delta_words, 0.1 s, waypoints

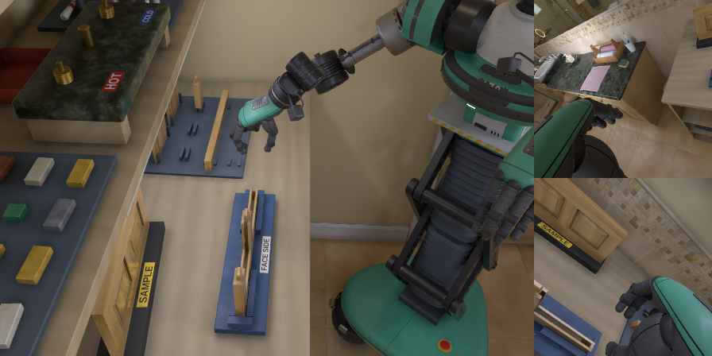R -30 729 872, 0 100 5, -100 0 2, 39, tips 15 20 124, 24 74 125, 6 74 125, -10 40 66, -22 39 60. L 348 545 510, 0 100 0, 70 0 71, 96, tips 15 12 123, 21 -106 124, 4 -106 125, -13 -107 122, -28 -104 102. Base. Camera 1836, 0 69 73, 100 0 0

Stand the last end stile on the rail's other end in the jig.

R right 1 up 10 away 34 tipaway 2 cw 1 close 1t501500500i500500500m500500500r500501500l500500500 L right 0 tipaway 0 B500500500
